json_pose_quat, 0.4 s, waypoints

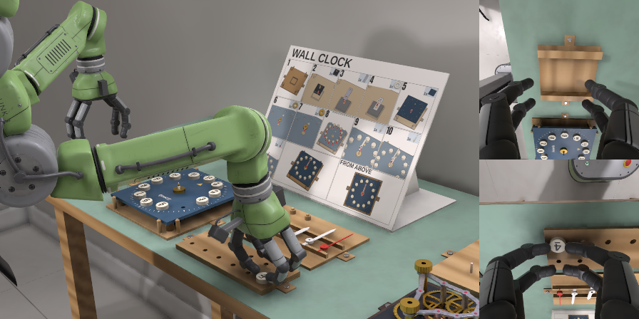R 373 -310 11, 19 0 -98, -1 100 0, 18, tips 18 -19 130, 18 16 130, -18 13 129, -18 -13 129. L 426 305 94, 0 0 -100, 100 0 0, 80, tips 18 48 147, 18 -48 147, -18 -48 146, -18 48 146. Base. Camera -297 -1075 588, 59 73 -35, 76 -64 -6
{"right": {"position": [0.373, -0.310, 0.011], "rotation": [0.094, -0.004, 0.996, 0.000], "gripper": 0.018, "thumb": [0.018, -0.019, 0.130], "index": [0.018, 0.016, 0.130], "middle": [-0.018, 0.013, 0.129], "ring": [-0.018, -0.013, 0.129]}, "left": {"position": [0.426, 0.305, 0.094], "rotation": [0.001, -0.706, -0.708, 0.000], "gripper": 0.080, "thumb": [0.018, 0.048, 0.147], "index": [0.018, -0.048, 0.147], "middle": [-0.018, -0.048, 0.146], "ring": [-0.018, 0.048, 0.146]}, "base": [0.000, 0.000, 0.000]}

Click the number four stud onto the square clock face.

{"right": {"position": [0.379, -0.280, 0.052], "gripper": 0.003, "thumb": [0.018, -0.011, 0.128], "index": [0.018, 0.007, 0.127], "middle": [-0.018, 0.007, 0.127], "ring": [-0.018, -0.007, 0.127]}, "left": {"position": [0.426, 0.306, 0.093], "rotation": [0.000, -0.708, -0.706, -0.002], "middle": [-0.018, -0.048, 0.147]}, "base": [0.001, -0.001, 0.000]}
